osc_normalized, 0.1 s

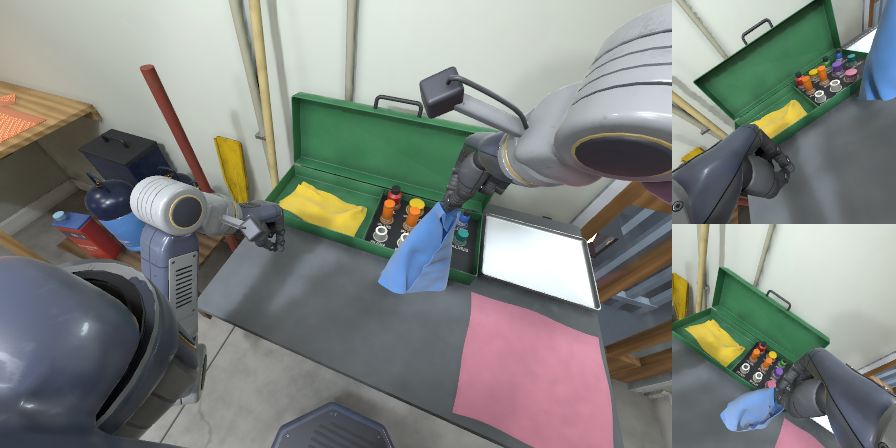R 412 -16 313, -2 15 -99, 100 8 0, 0, tips 15 45 123, 16 60 124, 6 44 65, -10 42 58, -22 41 53. L 362 263 126, -2 -16 -99, -100 9 0, 0, tips 10 -44 122, 21 -48 125, 7 -43 68, -10 -41 61, -21 -40 55. Base. Head 22 50. Camera 104 30 587, 59 24 -77, 38 -93 0

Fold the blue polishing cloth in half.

[0.000, 0.000, 0.000, 0.000, 0.000, 0.000, 1.00, 0.000, 0.000, 0.000, 0.000, 0.000, 0.000, 0.000, 0.000, 0.000, 0.000, 0.000, 0.000, 0.000, 0.000, 0.000, 0.000, 0.000, 0.000, 0.000, 0.000, 0.000, 1.00, 0.000, 0.000, 0.000, 0.000, 0.000, 0.000, 0.000, 0.000, 0.000, 0.000, 0.000, 0.000, 0.000, 0.000, 0.000, 0.000, 0.000, 0.000, 0.000, 0.000]
